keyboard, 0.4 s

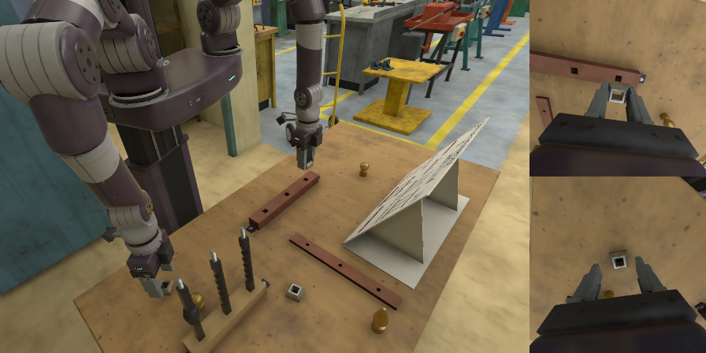R -268 584 398, 0 100 -1, 8 1 100, 60. L 107 529 776, 0 100 0, 68 0 73, 33. Base. Camera 629, -3 60 80, 100 5 0

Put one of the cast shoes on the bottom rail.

L> d1 f6 x10
